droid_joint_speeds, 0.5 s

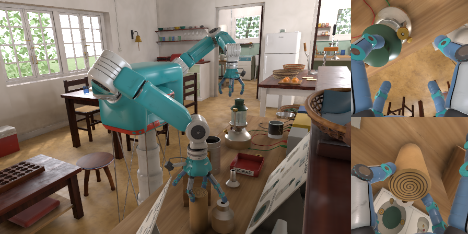R joints 101 61 -124 91 -67 52 125, 497 -349 134, 1 0 -100, 0 100 0, 54, tips 0 -33 123, 87 0 115, 0 34 123, -87 0 115. L joints 130 82 -118 125 -63 74 -20, 355 292 321, 0 0 -100, 26 -97 0, 89, tips 0 51 123, 51 0 123, 0 -51 123, -51 0 123. Torso joints 472. Base. Camera 813 -929 587, -53 79 -29, 84 55 -4

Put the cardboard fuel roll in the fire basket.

[0.23, 0.14, 0.06, 0.07, 0.09, 0.27, -0.07, 0.69, 0.000, 0.000, 0.000, -0.013, 0.000, 0.008, 0.000, 0.000, 0.000, 0.013, 0.000, 0.008, 0.00, 0.00, 0.00, 0.00, 0.00, 0.00, 0.00, 0.29, 0.000, 0.000, 0.000, 0.000, 0.000, 0.000, 0.000, 0.000, 0.000, 0.000, 0.000, 0.000, 0.000, 0.000, 0.000, 0.000]
